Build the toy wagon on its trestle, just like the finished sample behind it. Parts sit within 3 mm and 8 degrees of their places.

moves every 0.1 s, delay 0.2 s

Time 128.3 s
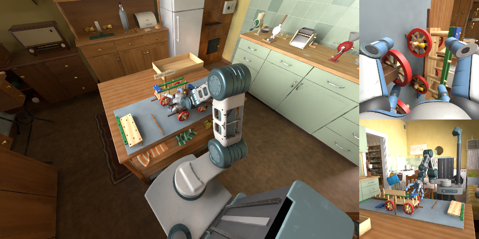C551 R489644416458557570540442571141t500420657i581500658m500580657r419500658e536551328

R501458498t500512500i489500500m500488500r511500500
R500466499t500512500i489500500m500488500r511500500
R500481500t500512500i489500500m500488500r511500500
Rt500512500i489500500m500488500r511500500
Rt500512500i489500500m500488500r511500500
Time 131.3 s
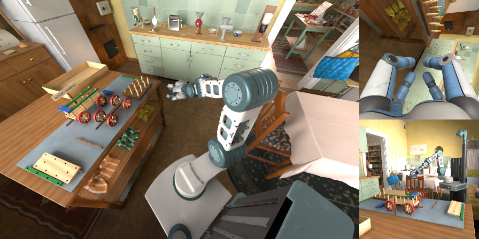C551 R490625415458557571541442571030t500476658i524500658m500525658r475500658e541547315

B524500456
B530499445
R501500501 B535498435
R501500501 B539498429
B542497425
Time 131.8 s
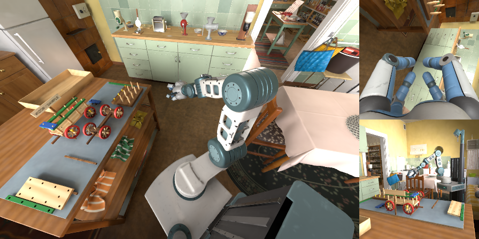C551 R490625415459557571541442571030t500476658i524500658m500525658r475500658e541547315

B545497421
B545496420
B544496422
B542497426
B540497433
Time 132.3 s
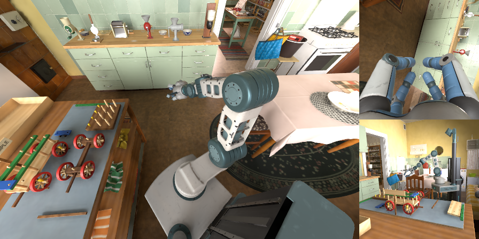C551 R490625415459557571541442571030t500476658i524500658m500525658r475500658e541547315

B536497439
B530498449
B524498461
B518499472
R499500500 B510499484
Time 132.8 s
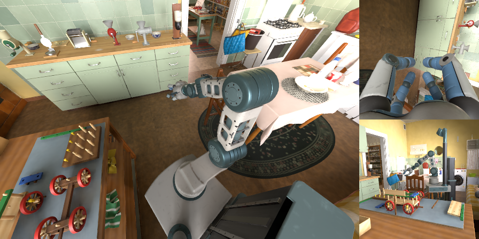C551 R490625415458557571541442571030t500476658i524500658m500525658r475500658e541547315

hold
R499499499 B502499505
B503499515
B505499525
R499500499 B507499534
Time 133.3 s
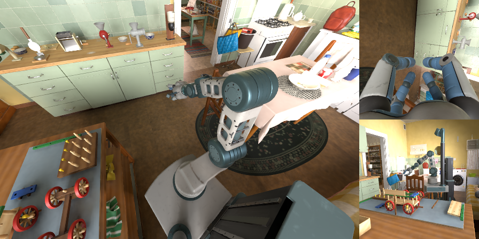C551 R490625415458557571541442571030t500476658i524500658m500525658r475500658e541547315

B508499542
R499500500500499500500 B510500550
B512500557
B513500563
R499500500 B514500570
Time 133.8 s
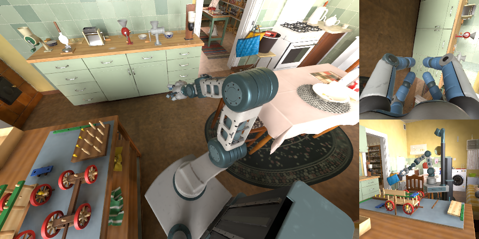C551 R489625415458557570540442571030t500476658i524500658m500525658r475500658e541547315

B516500575
B517501580
R499500500 B517501584
B518501586
B518501585
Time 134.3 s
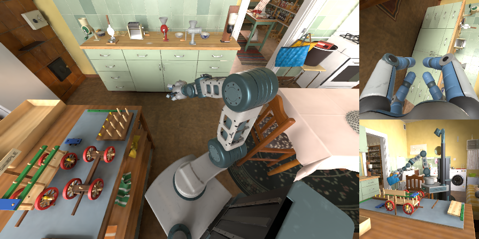C551 R489625415458557570540442571030t500476658i524500658m500525658r475500658e541547315

B518501586
B518501585
R500500500 B517501583
B516501580
B516501575
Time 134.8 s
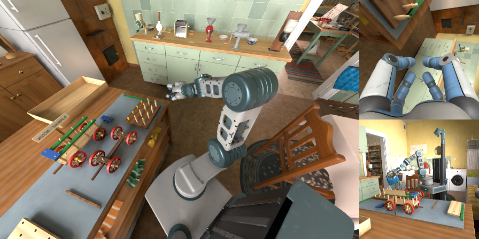C551 R489625414458557570540442571030t500476658i524500658m500525658r475500658e541547315

B515501569
B513501563
B511501555
B510500547
R501500500 B509500538
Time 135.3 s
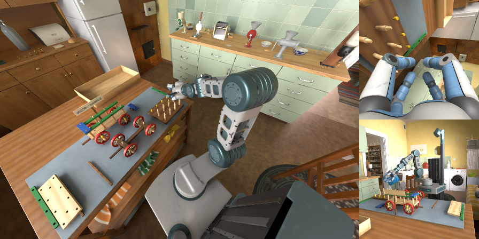C551 R489625415458557570540442571030t500476658i524500658m500525658r475500658e541547315

B507500530
B505500521
R501500500 B503500511
R501500500
hold
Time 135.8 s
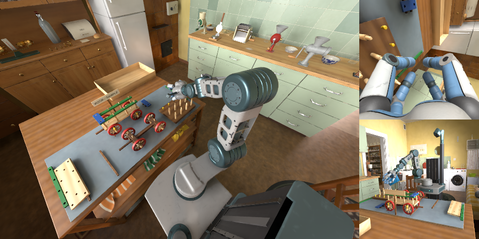C551 R489626415458557570540442571030t500476658i524500658m500525658r475500658e541547315

hold
R500500500
hold
hold
hold
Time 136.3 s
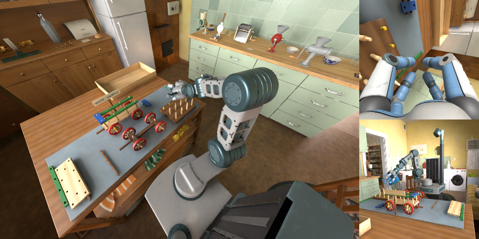C551 R490625415458557570540442571030t500476658i524500658m500525658r475500658e541547315

hold
R491503499495499492500
R483507498490499485500
R477513497487499480500
R476518497485498478500
R476522497483497477500
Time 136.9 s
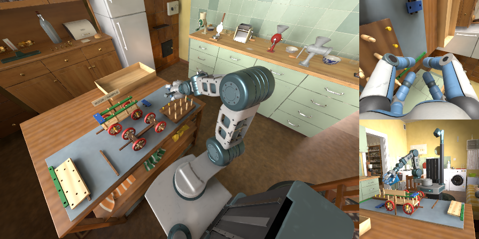C551 R486628414465569564532444577030t500476658i524500658m500525658r475500658e536547319

R476524497483497478500
R478526497482497478500
R479527497482496479500
R479528498481496480500
R482527498481496481500
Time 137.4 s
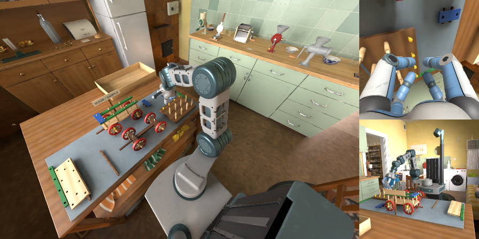C551 R475640412494592538508463593030t500476658i524500658m500525658r475500658e515551337

R486524499483496484500
R490520499487497488500
R495512500493498493500
R498504500
hold
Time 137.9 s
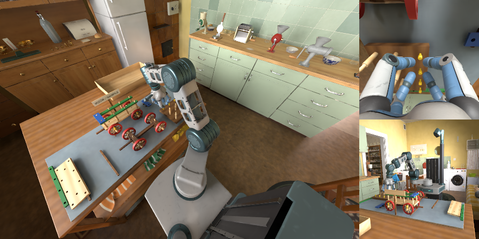C551 R468653410519598510494491599030t500476658i524500658m500525658r475500658e494560352

hold
hold
R501509500
R501518500
R500519500
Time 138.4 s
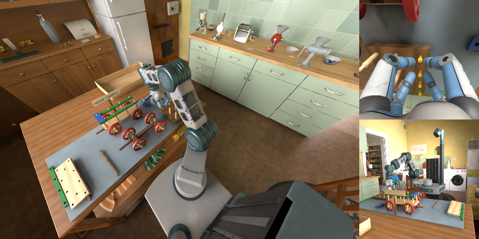C551 R468653410520597510494492599030t500476658i524500658m500525658r475500658e493560353

R500513500
R500506500
hold
hold
Rt500505500i495500500m500495500r505500500
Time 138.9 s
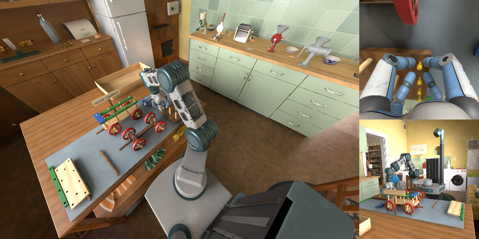C551 R468660410520597510494492599030t500476658i524500658m500525658r475500658e492562354

hold
R500501500t500505500i495500500m500495500r506500500
Rt500505500i495500500m500495500r506500500
Rt500505500i495500500m500495500r506500500
Rt500505500i495500500m500495500r506500500
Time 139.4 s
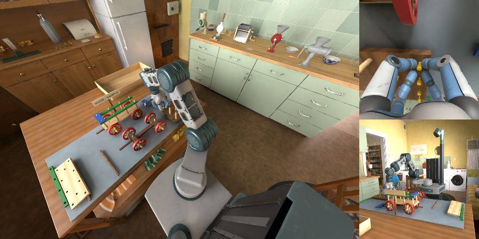C551 R468661410520597510494492599018t500482658i519500658m500519658r482500658e492562355

Rt500506500i494500500m500495500r506500500
Rt500506500i494500500m500495500r506500500
Rt500501499i499500499r501500499
Rt500504497i494500496m500495497r506500496
Rt500507496i489500494m500490494r511500494
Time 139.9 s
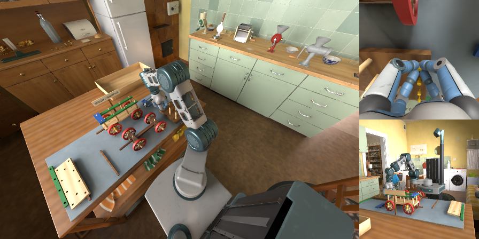C551 R468660410520597510494491599008t500487659i514500659m500514659r487500659e492562355

Rt500509495i486500492m500487492r514500492
Ri487500493m500488493
Rr513500493
hold
hold
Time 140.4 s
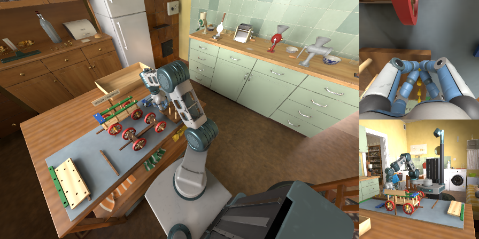C551 R468661410520597510494492599006t500488657i513500657m500513657r488500657e492562355

R500483500
R498468498
R487464493499500499500e497494490
R475470486497500498500
R461476478496500497500
R454480471496500496500
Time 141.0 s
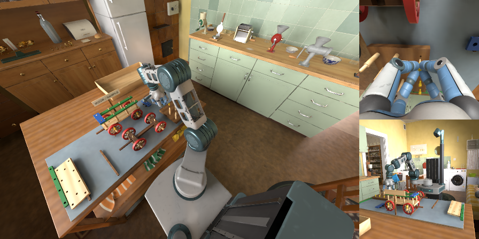C551 R464649409520598509494492600006t500488657i513500657m500513657r488500657e491559351

R451485466496500495500
R451489463496500495500
R452493460496500496500
R454495457496500496500
R457498455496500495500
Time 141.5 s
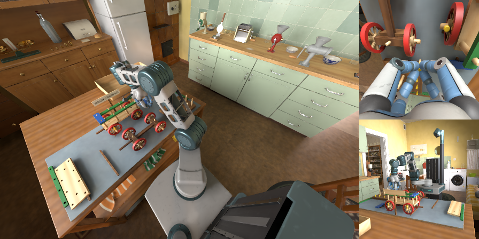C551 R441639392527596502493500600006t500488657i513500657m500513657r488500657e470560345

R459501453497500495500
R462506452497500495500
R467510453497500495500
R474515461497500496500
R481516471498500497500
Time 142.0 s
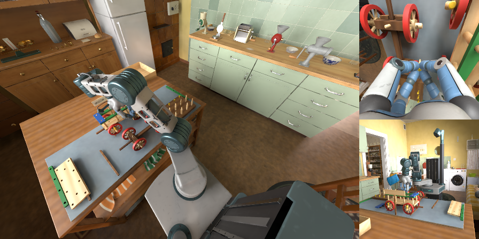C551 R419640368534594496494507600006t500488657i513500657m500513657r488500657e449563335

R492510485
R496504495
hold
hold
hold
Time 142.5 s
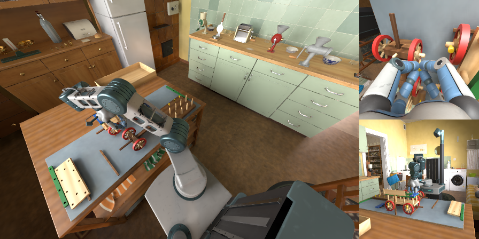C551 R413645357538592494494509599006t500488657i513500657m500513657r488500657e445568333

R502503499502500500500
R504506498503499501500e504509499
R503506498e504510499
R502505499501500500500e502506500
R501505499
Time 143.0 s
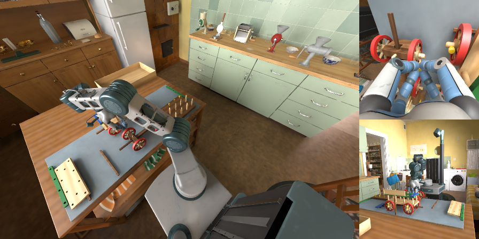C551 R414647357537593497493506600006t500488657i513500657m500513657r488500657e447571332

R500505499501500500500
R501506499501500502500
R502505499502500503500
R503503499
hold
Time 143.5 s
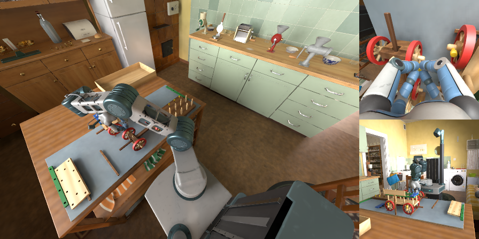C551 R414650357536593498493505600006t500488657i513500657m500513657r488500657e449574332

hold
Rt500506497m500487493
hold
Ri489500494m500489494r511500494
R501501500t500502499i495500498m500496498r505500498
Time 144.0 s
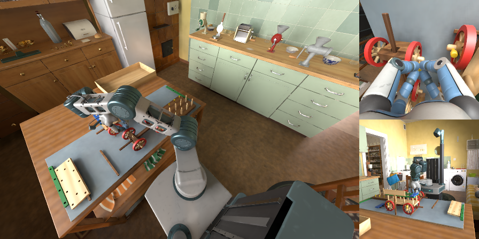C551 R414650356535594499493504600006t500489657i513500657m500514657r488500657e450574332

R500501500t500499500i501500500m500501500r499500500
R500501500t500497500i503500500m500503500r497500500
R500500500t500495500i505500500m500504500r495500500
R499491502t500493501i506500500m500506500r493500500
R497480504t500491501i504500500m500504500r492500500
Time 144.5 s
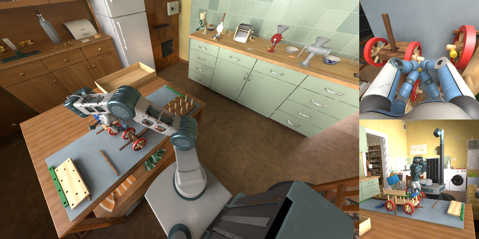C551 R414650357535594499493504600010t500487656i516500658m500516658r486500657e449574332

R497482502t500492501m500502500r495500500
Rt500497501r499500500
R500499500t500501500
hold
R500500500
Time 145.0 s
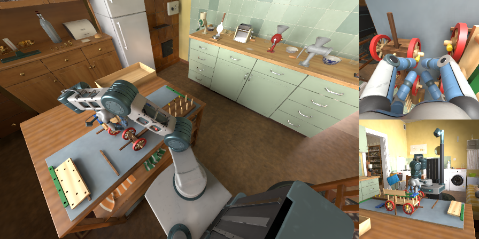C551 R413644358535594499493504600024t500478658i520500658m500520658r479500657e448568332

R500500501499501501500t500505500i495500500m500495500r505500500
R499500503494502503500
R498501505489503504500t500505500i495500500m500495500r505500500
R498501506486504505500t500505500i494500500m500495500r505500500
R497502506487504505500t500505500i495500500m500495500r505500500
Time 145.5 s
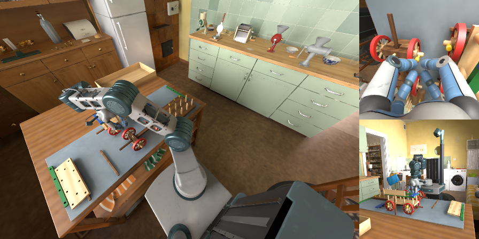C551 R412644358532594493495509600014t500483657i516500658m500517658r483500658e449571335

R495505507491503504500t500505500i494500500m500495500r505500500
R494509506t500505500i494500500m500494500r505500500
R496513504498501501500t500506499i494500499m500494499r506500499
R499513501t500503499i496500498m500497499r503500499
R503509498t500506497i491500495m500492496r508500496
